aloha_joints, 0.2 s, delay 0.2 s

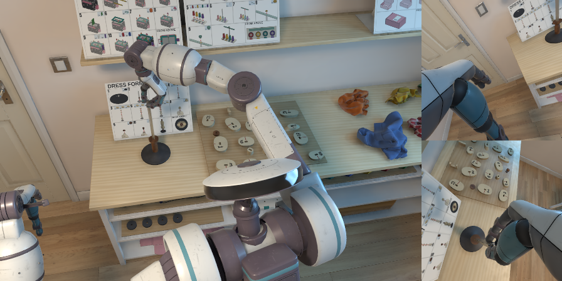R joints 142 0 -111 50 117 -100 166, 874 98 1154, 24 38 -89, -46 -77 -45, 5, tips 19 42 153, 30 70 155, 6 66 153. L joints 27 60 46 120 71 -103 7, 503 597 1106, 0 0 -100, -100 0 0, 119, tips 22 14 152, 30 -130 154, 6 -130 154. Torso joints 411. Base. Camera -305 301 2150, 63 -27 -73, -38 -92 1
[0.470, 1.052, 0.800, 2.092, 1.247, -1.797, 0.128, 1.00, 0.022, 0.014, 0.152, 0.030, -0.130, 0.154, 0.006, -0.130, 0.154, 2.479, 0.003, -1.931, 0.868, 2.050, -1.744, 2.903, 0.04, 0.019, 0.042, 0.153, 0.030, 0.070, 0.155, 0.006, 0.066, 0.153, 0.411, 0.000, 0.000, 0.000]

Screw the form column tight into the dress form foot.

[0.470, 1.051, 0.800, 2.091, 1.247, -1.797, 0.128, 1.00, 0.022, 0.014, 0.152, 0.030, -0.130, 0.154, 0.006, -0.130, 0.154, 2.477, 0.014, -1.919, 0.882, 2.018, -1.739, 2.777, 0.06, 0.019, 0.041, 0.153, 0.030, 0.071, 0.155, 0.006, 0.066, 0.153, 0.411, 0.000, 0.000, 0.000]
